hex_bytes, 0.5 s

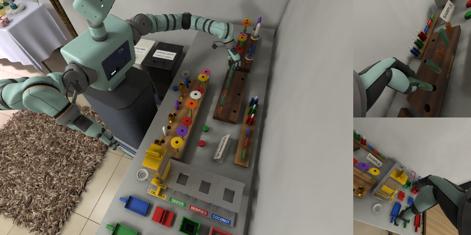R -265 506 262, 1 100 6, 84 2 -55, 81, tips 13 -10 103, 18 89 104, 3 90 105. L 265 760 820, 0 100 0, -63 0 77, 10, tips 13 -27 104, 17 -48 105, 3 -52 105. Base. Camera 898, -6 84 54, 100 7 0

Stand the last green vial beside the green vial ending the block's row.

8008008008008008000008008008008008008008008008008247F785582A7B5800FFF800800800800800800800800800800800800
